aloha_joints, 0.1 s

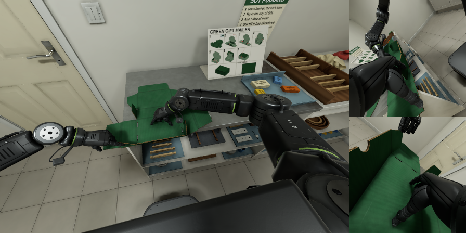R joints 68 35 -87 97 81 -46 -17, 489 -23 9, 1 0 -100, 27 96 1, 64, tips 12 -13 102, 13 91 103, 5 37 63, -8 34 56, -18 33 50. L joints 67 74 -88 117 115 -44 -70, 395 200 42, 11 -14 -98, 2 99 -14, 60, tips 13 10 103, 13 -88 104, 5 -37 62, -8 -34 56, -18 -33 50. Torso joints 711. Base. Head -12 52. Camera 122 -14 535, 60 -13 -79, -21 -98 0
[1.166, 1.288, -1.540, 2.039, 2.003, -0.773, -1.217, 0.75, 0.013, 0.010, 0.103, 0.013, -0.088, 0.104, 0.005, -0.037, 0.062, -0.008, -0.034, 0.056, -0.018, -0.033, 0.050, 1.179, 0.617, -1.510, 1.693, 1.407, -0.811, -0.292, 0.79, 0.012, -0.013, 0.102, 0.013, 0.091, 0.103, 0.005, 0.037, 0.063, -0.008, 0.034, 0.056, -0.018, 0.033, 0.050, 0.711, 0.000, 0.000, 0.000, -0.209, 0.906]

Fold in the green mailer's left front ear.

[1.269, 1.130, -1.552, 1.947, 1.978, -0.840, -1.051, 0.75, 0.012, 0.010, 0.103, 0.012, -0.089, 0.104, 0.005, -0.037, 0.063, -0.008, -0.034, 0.056, -0.018, -0.033, 0.050, 1.156, 0.620, -1.510, 1.677, 1.419, -0.786, -0.325, 0.60, 0.013, -0.001, 0.105, 0.014, 0.087, 0.104, 0.005, 0.037, 0.063, -0.008, 0.034, 0.056, -0.018, 0.033, 0.050, 0.709, 0.000, 0.000, 0.000, -0.209, 0.906]
